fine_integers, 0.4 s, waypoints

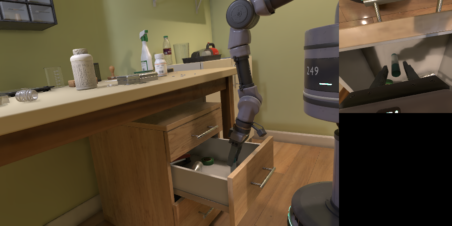R 337 -264 73, 24 -20 -95, 65 76 0, 51. Camera 646 620 504, -7 -97 -21, -99 10 -11
33656,-26414,7295,9897,26619,-1557,5054

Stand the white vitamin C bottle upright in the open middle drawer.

33287,-25981,16073,9914,26635,-1545,5054
